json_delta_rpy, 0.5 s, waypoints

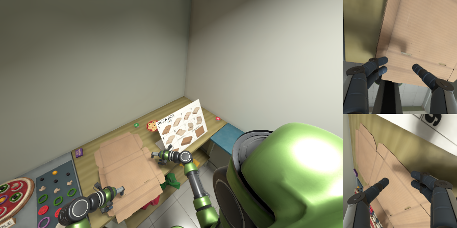R 516 -194 916, 52 35 -78, -56 -54 -63, 46, tips 0 -32 145, 12 31 146, -12 31 147. L 421 94 936, 13 -11 -99, 21 -97 13, 53, tips 0 36 146, 12 -33 147, -12 -35 147. Base. Head -33 41. Camera 103 -45 1699, 63 -41 -66, -54 -84 0

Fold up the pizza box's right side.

{"right": {"position": {"x": 0.8, "y": -0.4, "z": -0.4}, "thumb": {"thumb_x": 0.0, "thumb_y": -0.5, "thumb_z": -0.6}, "index": {"index_x": 0.0, "index_y": 0.5, "index_z": 0.1}, "middle": {"middle_x": 0.0, "middle_y": -0.4, "middle_z": 0.2}}, "left": {"position": {"x": -86.5, "y": -51.4, "z": -5.0}, "rotation": {"roll": -25.9, "pitch": -6.7, "yaw": 15.2}, "grip": 0.35, "thumb": {"thumb_x": 0.0, "thumb_y": -4.4, "thumb_z": -1.0}, "index": {"index_x": 0.0, "index_y": 2.6, "index_z": 0.0}, "middle": {"middle_x": 0.0, "middle_y": 3.6, "middle_z": -1.1}}, "base": {"forward": 0.0, "left": -0.1, "turn_left": 0.0}}
